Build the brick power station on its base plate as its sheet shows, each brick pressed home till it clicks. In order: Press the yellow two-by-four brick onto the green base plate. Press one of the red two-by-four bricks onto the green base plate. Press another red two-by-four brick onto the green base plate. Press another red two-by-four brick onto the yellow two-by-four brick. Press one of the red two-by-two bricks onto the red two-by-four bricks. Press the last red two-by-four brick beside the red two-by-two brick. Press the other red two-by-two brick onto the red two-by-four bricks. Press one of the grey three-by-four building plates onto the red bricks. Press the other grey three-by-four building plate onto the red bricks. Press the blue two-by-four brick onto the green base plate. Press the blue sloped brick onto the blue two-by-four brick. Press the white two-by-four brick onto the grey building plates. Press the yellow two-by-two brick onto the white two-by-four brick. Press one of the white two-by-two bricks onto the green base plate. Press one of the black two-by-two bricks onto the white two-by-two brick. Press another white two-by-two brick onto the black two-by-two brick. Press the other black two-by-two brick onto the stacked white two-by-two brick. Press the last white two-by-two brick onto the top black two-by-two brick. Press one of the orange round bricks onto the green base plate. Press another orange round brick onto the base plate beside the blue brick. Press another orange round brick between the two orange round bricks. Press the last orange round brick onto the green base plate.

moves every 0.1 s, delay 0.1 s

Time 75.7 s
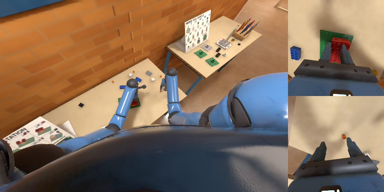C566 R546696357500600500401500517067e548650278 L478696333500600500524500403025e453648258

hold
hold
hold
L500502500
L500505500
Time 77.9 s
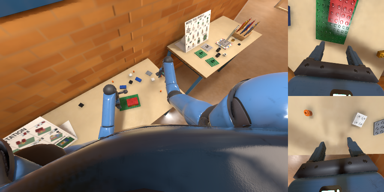C566 R543699388500600499431501572071e546637307 L443691317501600500528500404070e443653241

R498506512501507500500 L449494466500498501500
R499503505501503500500 L450495465499498501500
L451496463499498501500
L453497461500498501500
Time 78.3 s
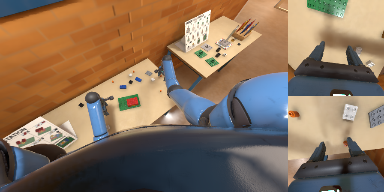C566 R543701393500600500439500579071e546631314 L420689302501600500531500405070e443653230

L455497460500498501500
L456497458499498501500
L457498457499498501500
L459499455
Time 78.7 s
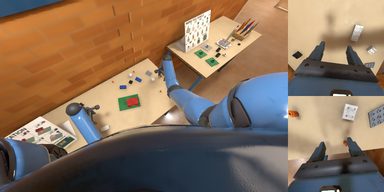C566 R543701393500600500438500579071e546631314 L401688284501600501534500406070e447653225

L460500453499498501500
L462500452499498501500
L464500451499498501500
L466502449499498501500
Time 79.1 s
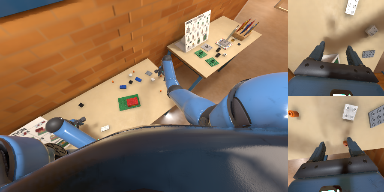C566 R543701393500600500438500579071e546631314 L384687263501600501536501407070e450653226

L468504449499498501500
L473506456
L479508465499499501500
L487510477
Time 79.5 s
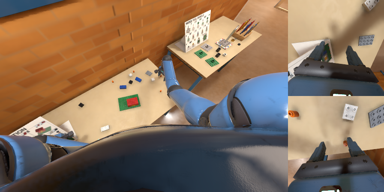C566 R543701393500600500438500579071e546631314 L372690243500600501538501408070e448653230

L493510487499499500500
L496506494
hold
hold
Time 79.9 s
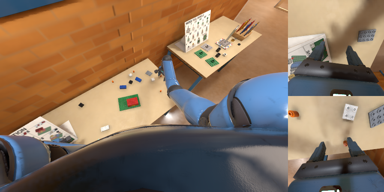C566 R543701393500600500438500579071e546631314 L369693238500600500539500408070e446653230

hold
R500498500 L500498500
R500494500e500494501 L500494500e501494500
R500491500e500490501 L500491500e501490500
R501493500e500492501 L501494500e501492500
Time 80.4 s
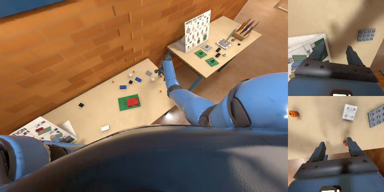C566 R543701393500600500438500579071e546631314 L369693238500600500539500408070e446653230

hold
hold
hold
B501497505
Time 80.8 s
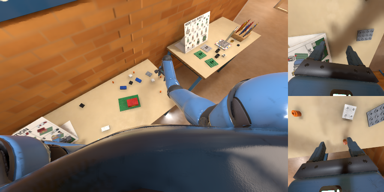C566 R543701393500600500438500579071e546631314 L369693238500600500539500408070e446653230

B503489519
R500500500 L500499500 B506479536
B509471550
B511466558
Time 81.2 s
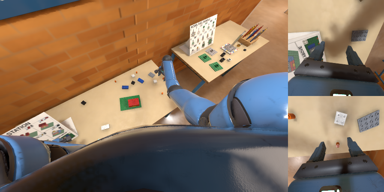C566 R543701394500600500438500579071e547631315 L369693238501600500539500408070e447653231

B511465561
B511468558
B509474549
B506482534
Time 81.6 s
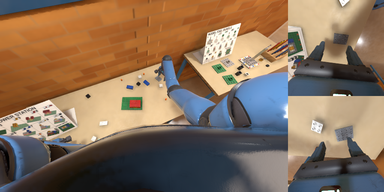C566 R542701393500600500438500579071e545631314 L368693238500600500539500408070e445653230

B502491517
hold
hold
hold
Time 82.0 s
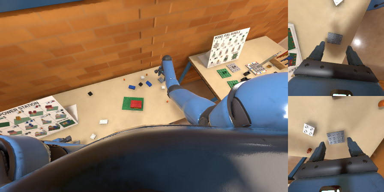C566 R543701393500600500438500579071e546631314 L369693238500600500539500408070e446653230

hold
hold
hold
hold
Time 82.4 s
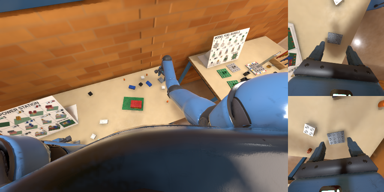C566 R543701393500600500438500579071e546631314 L369693238500600500539500408070e446653230

hold
R500512500
R501524501
R501521501
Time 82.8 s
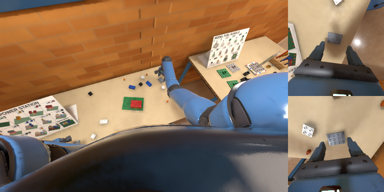C566 R543705394500600500438500579071e546631315 L369693238500600500539500408070e446653230

R500513501
R500507501
R500503500500500500460
R500501499500500500460
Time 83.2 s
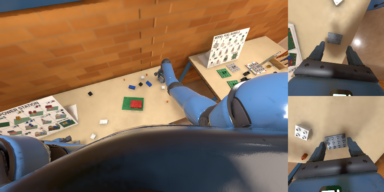C566 R543711394500600500438500579071e546628317 L369693238500600500539500408070e446653230

R500500500500500500460
R500500500
R500500500500500500460
R500500499500500500490
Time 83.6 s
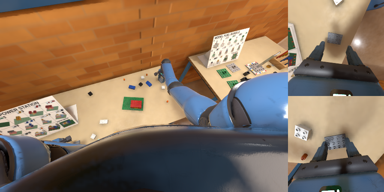C566 R543711394500600500438500579057e546628318 L369693238500600500539500408070e446653230

R500498499500500500490
R500492500500500500490
R499485499500501500500
R494482492500502500500
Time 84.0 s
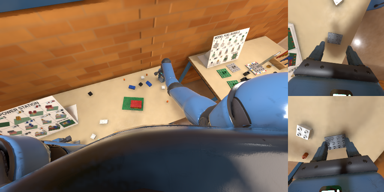C566 R543708394500600500439500579056e546629317 L369693238500600500539500408070e446653230

R487481484500504500500
R477483471500509500500
R468486460500512500500
R465489455499513500500
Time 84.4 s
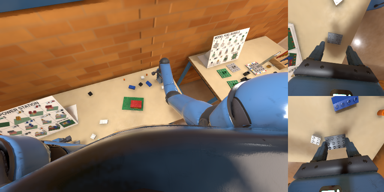C566 R535701384500600501447499585056e544637307 L369693238500600500539500408070e446653230

R464490454499513500500
R464491455499513501500
R464492455499513501500
R464494455499513500500
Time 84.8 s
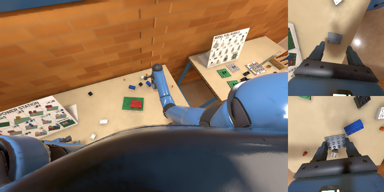C566 R520696364500600501464499593056e540646289 L369693238500600500539500408070e446653230

R464495454499513500500
R463497454500513500500
R464498455500513500500
R464500455499513501500
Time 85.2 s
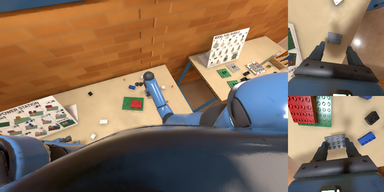C566 R504694344501600501483499599056e539650275 L369693238500600500539500408070e446653230

R465501456499513501500
R470500462499511500500
R476499471499509500500
R484498481500506501500
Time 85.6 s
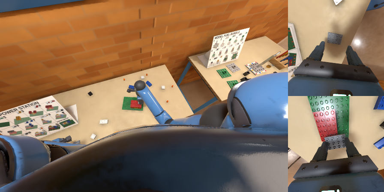C566 R490694327501600500501500600056e539652266 L369693238500600500539500408070e446653230

R491498489500503501500
R496502495
R499507499
R500509500
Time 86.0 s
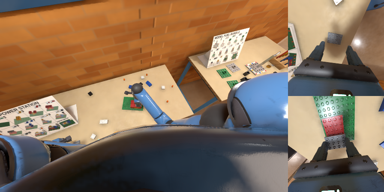C566 R487694322500600500505500600056e539652264 L369693238500600500539500408070e446653230

R500508500
R500506500
R500503500
R500502500
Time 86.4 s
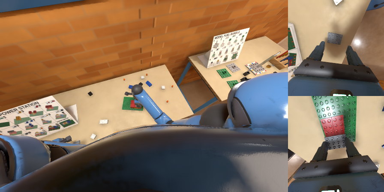C566 R487697322500600500505500600056e539652264 L369693238500600500539500408070e446653230

hold
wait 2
R500501500
R500502501
R500502500
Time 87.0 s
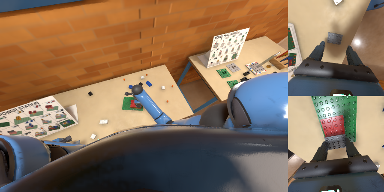C566 R486698322500600500505500600056e540652264 L369693238500600500539500408070e446653230

R500501500
R500501500
R501501501
R501501500
R500503499
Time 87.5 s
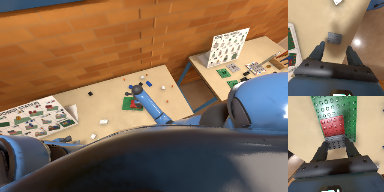C566 R487699323500600500505500600056e540652264 L369693238500600500539500408070e446653230

R500507499
R500511499
R500515500
R500518499
R500517499
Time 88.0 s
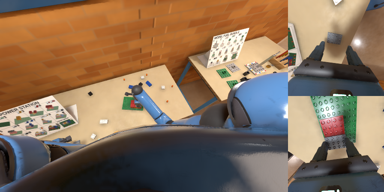C565 R486700324500600501505499600056e539652265 L369693239500600500539500408070e446653231

hold
hold
R501508499 L498502504
R500501499 L497504506
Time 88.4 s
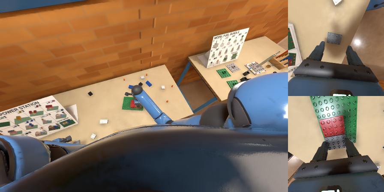C566 R486700324500600501505499600056e539652265 L369693239500600500539500408070e446653231

R500499499 L497505504
L499507501
L500515499
L501523499500501500500
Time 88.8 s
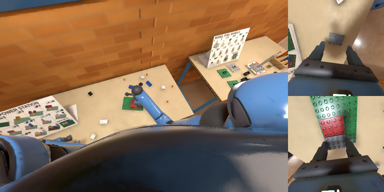C566 R486700322500600500505500600056e540652263 L368696239500600500539500408070e446653230

L501527500
L500527501
L500520500
L500513500
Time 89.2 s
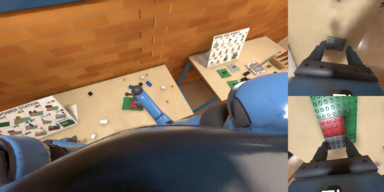C566 R486700322500600500505500600056e540652264 L368708239501600500539500408070e447653230

L500507500
R500500500500500500510 L500503500500500501460
L500501499500500501460
L500501500500500500460
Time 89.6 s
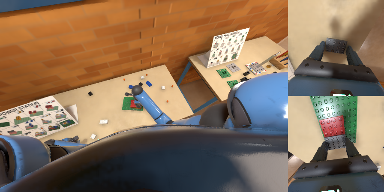C566 R486700323500600500505500600057e540652264 L368711239500600500539500408070e447653230

L500500500
hold
L500500500500500500460
R501499500 L501499500500500500490
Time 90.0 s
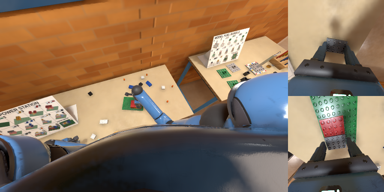C566 R486700323500600500505500600066e540652264 L368711239500600500539500408057e447653230

R501494500 L501492500500500500490
R501490501500499500504 L501484501500500500490
R505491507500495500500 L504480509500501500500
R511494515500488500500 L510480519500502500500
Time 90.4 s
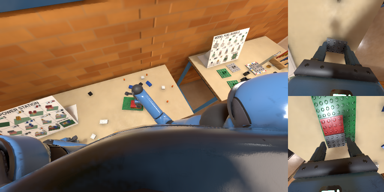C566 R487697323500600500503500600066e539652264 L369706240500600500538500408057e448653230

R520495527500478500500 L520484534500503500500
R528494537500470500500 L529489547500505500500
R532495541500466500500 L534491551501506499500
R532497542500465499500 L536492550501506499500
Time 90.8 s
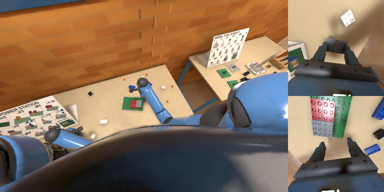C566 R497694336499600500467500594070e539652269 L378700256499600499533499405057e451653228

R532500542500465499500 L538493549501506499500
R532503542501466500500 L539494547501506499500
R532505542501466500500 L541494546501505499500
R531507541501466499500 L544494544501505499500
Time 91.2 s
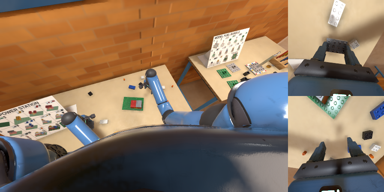C566 R511695355499600500424500565070e538649280 L395697278500600499524499403057e451653223

R526508535500471499500 L546495542501506500500
R521507527500477500500 L547496540501506499500
R513505518501485500500 L549497538501506499500
R507503509501492500500 L551497536501506499500
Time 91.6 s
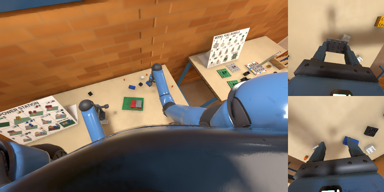C566 R522699370500600500404500528070e540645292 L418694298499600500514500401057e445653224

R503501504 L553498533500506499500
R501501500500499500500 L554499530500505499500
L555499529501505499500
R500500500 L556499527501506499500
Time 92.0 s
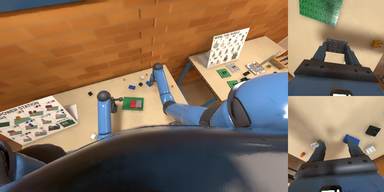C566 R523699371500600500403500525070e540644293 L442694311499600500506500400057e443653234

L557500524500506499500
L556500522500506499500
L549500517500505499500
L539499512500503499500
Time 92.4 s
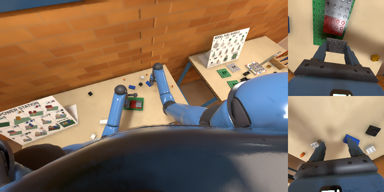C566 R523699371500600500403500525070e540644293 L463694320499600500498500400057e445652243

L526498508501502499500
L514498505
L505503502500501499500
L501508501
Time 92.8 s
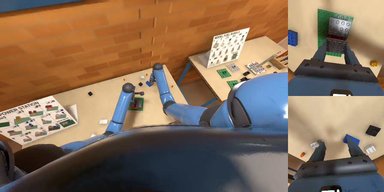C566 R523699371500600500403500525070e540644293 L473694323500600500495500400057e449651248

L500509500
L500507500
L500505500
L500504500
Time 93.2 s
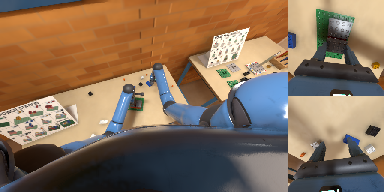C566 R523699371500600500403500525070e540644293 L473697323500600500495500400057e449651248

hold
L500501499
hold
hold
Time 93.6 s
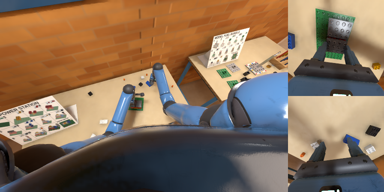C566 R523699371500600500403500525070e540644293 L473698323500600500495500400057e449651248

hold
L502499500
L503500499
hold
hold
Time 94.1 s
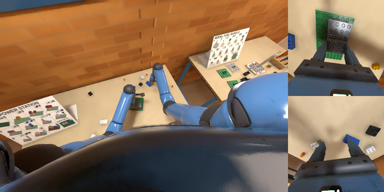C566 R523699371500600500403500525070e540644293 L474698323500600500495500400057e449651248

L500501500
L500502500
hold
L500502499
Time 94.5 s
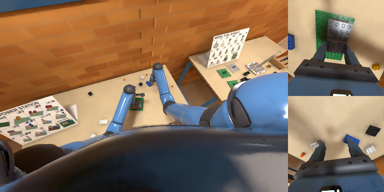C566 R523699371500600500403500525070e540644293 L474699323500600500495500400057e449651248

L500506499
L500511499
L500515500
L500517500
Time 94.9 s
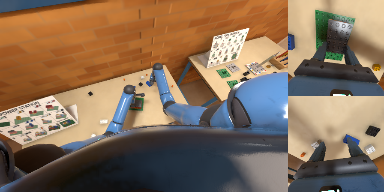C566 R523699371500600500403500525070e540645294 L474700324500600501495501400057e449652249

L500515499
L500515499
hold
hold
L500507499
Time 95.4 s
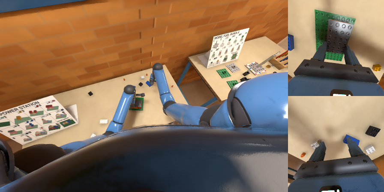C566 R523699371500600500403500525070e540645294 L474700324500600500495500400057e449651249

L500501499500500500510
L500499499
hold
hold
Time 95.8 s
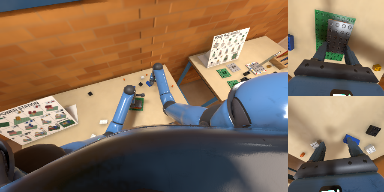C566 R523699371500600500403500525070e540644292 L474700322500600500495500400056e449651247

hold
hold
L500499501
L500495501
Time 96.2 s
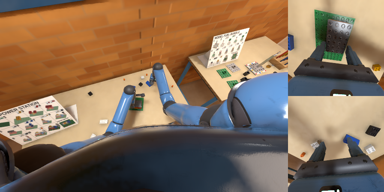C566 R523699371500600500403500525070e540644293 L474700323500600500495500400066e449652248

R498500499 L499490499500501500504
R490499499 L493491495500505500500
R479497499 L484495490500511500500
R462495500 L471495482500520500500
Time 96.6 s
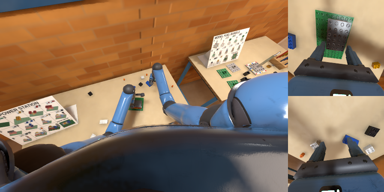C566 R521699371500600500403500525070e539644293 L473697322500600500491500400071e448652247

R447494500 L460494475500527500500
R441496499 L456495473500530500500
R441499499 L456496472500531500500
R442503499 L456499472499531501500
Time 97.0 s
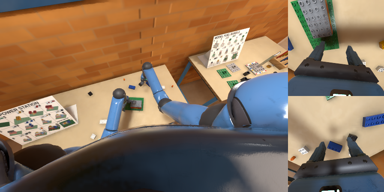C566 R500697370500600500403500525070e531641297 L457694312501600501455501411071e444653235

R444506499 L456502472499531501500
R451507499 L456505472500531501500
R461506500 L455507472500531501500
R475505500 L455509472500531501500
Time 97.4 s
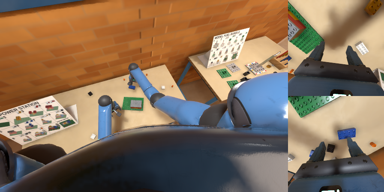C566 R474700370500600500403500525070e516632304 L435695298501600500416501446071e445653219

R487503500 L457510473500530501500
R495502500 L464510477500525501500
R499502500 L471509482500520501500
L480508488499513501500
